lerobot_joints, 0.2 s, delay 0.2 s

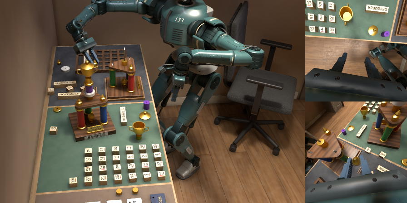R joints 85 46 -85 81 -53 74 -70, 511 -138 186, -12 69 -72, 99 17 0, 24. L joints 132 77 -124 118 -79 84 -2, 391 337 206, 11 -9 -99, -65 -76 -1, 54. Torso joints 333. Base. Camera 1368 1315 1202, -52 -60 -60, -77 63 4
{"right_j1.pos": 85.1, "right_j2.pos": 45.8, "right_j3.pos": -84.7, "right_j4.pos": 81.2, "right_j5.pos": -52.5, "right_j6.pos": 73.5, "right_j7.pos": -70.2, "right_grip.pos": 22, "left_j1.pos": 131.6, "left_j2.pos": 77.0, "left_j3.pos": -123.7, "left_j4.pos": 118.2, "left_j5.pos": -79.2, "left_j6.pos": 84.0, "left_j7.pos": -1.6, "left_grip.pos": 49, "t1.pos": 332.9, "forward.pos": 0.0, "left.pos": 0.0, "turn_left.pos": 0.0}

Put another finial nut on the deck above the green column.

{"right_j1.pos": 87.1, "right_j2.pos": 42.0, "right_j3.pos": -84.3, "right_j4.pos": 78.4, "right_j5.pos": -49.0, "right_j6.pos": 86.2, "right_j7.pos": -80.9, "right_grip.pos": 0, "left_j1.pos": 131.7, "left_j2.pos": 77.0, "left_j3.pos": -123.6, "left_j4.pos": 118.1, "left_j5.pos": -79.0, "left_j6.pos": 84.2, "left_j7.pos": -1.7, "left_grip.pos": 49, "t1.pos": 331.0, "forward.pos": 0.1, "left.pos": 0.2, "turn_left.pos": 0.0}
